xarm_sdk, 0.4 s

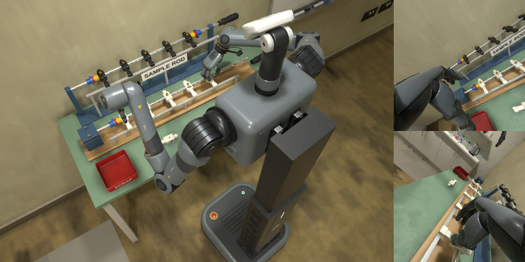R 523 -184 144, 1 0 -100, 7 100 0, 33, tips 17 22 124, 26 71 124, 6 72 125, -13 40 66. L 469 336 372, 0 0 -100, -100 0 0, 96, tips 17 13 122, 29 -106 123, 6 -107 125, -18 -107 121. Base. Camera -332 512 1390, 44 -30 -85, -61 -79 -4
right.set_servo_cartesian([523.5, -184.1, 143.9, -179.9, 0.5, 176.0])
right.set_gripper_position(295)
right.move_thumb(16.6, 21.7, 123.6)
right.move_index(25.7, 71.3, 124.4)
right.move_middle(5.6, 71.7, 125.1)
right.move_ring(-13.1, 40.4, 66.3)
left.set_servo_cartesian([468.9, 335.6, 371.8, 180.0, 0.0, -90.0])
left.set_gripper_position(850)
left.move_thumb(16.9, 12.6, 122.0)
left.move_index(29.1, -106.0, 123.5)
left.move_middle(5.6, -106.9, 124.6)
left.move_ring(-18.0, -107.0, 121.0)
base.move(0.0, 0.0, 0.0)

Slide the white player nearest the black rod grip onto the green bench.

right.set_servo_cartesian([523.4, -184.4, 135.7, -179.9, 0.5, 176.0])
right.move_thumb(17.0, 21.1, 123.6)
right.move_index(25.4, 71.4, 124.3)
right.move_middle(5.6, 71.7, 125.0)
right.move_ring(-13.3, 40.4, 66.4)
left.set_servo_cartesian([469.0, 335.8, 371.7, 180.0, 0.0, -90.0])
